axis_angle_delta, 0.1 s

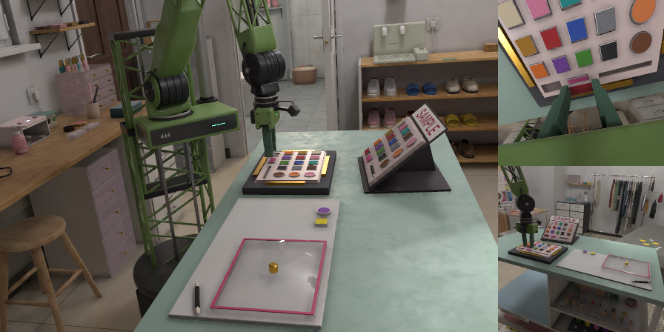R 661 103 53, 0 0 -100, 77 -64 0, 37. Base. Camera 1817 -479 495, -86 38 -34, 43 90 -10

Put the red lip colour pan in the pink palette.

position: -3.2 2.7 -0.2; rotation: 0.72 0.65 0.22 0.5; gripper: 0.0
base: 0.0 0.0 0.0
